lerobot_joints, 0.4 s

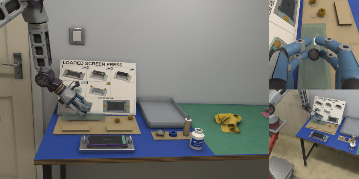R joints 29 54 119 67 -46 80, 639 -413 55, 0 -76 -65, -100 0 1, 5, tips 18 -12 144, 18 10 142, -18 19 146, -18 -20 146. Torso joints 487. Base. Camera -488 -453 540, 94 -17 -31, -15 -99 8
{"j1.pos": 29.3, "j2.pos": 53.6, "j3.pos": 118.6, "j4.pos": 67.3, "j5.pos": -45.9, "j6.pos": 80.0, "grip.pos": 4, "thumb_x.pos": 18.4, "thumb_y.pos": -11.8, "thumb_z.pos": 143.5, "index_x.pos": 18.4, "index_y.pos": 9.6, "index_z.pos": 142.5, "middle_x.pos": -18.4, "middle_y.pos": 18.5, "middle_z.pos": 145.7, "ring_x.pos": -18.4, "ring_y.pos": -19.9, "ring_z.pos": 145.8, "t1.pos": 487.1, "forward.pos": 0.0, "left.pos": 0.0, "turn_left.pos": 0.0}

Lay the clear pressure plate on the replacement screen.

{"j1.pos": 32.0, "j2.pos": 46.0, "j3.pos": 123.5, "j4.pos": 66.8, "j5.pos": -44.4, "j6.pos": 76.8, "grip.pos": 4, "thumb_x.pos": 18.4, "thumb_y.pos": -12.7, "thumb_z.pos": 143.5, "index_x.pos": 18.4, "index_y.pos": 9.1, "index_z.pos": 142.3, "middle_x.pos": -18.4, "middle_y.pos": 6.8, "middle_z.pos": 141.7, "ring_x.pos": -18.4, "ring_y.pos": -9.2, "ring_z.pos": 141.8, "t1.pos": 487.2, "forward.pos": 0.0, "left.pos": -0.1, "turn_left.pos": 0.0}
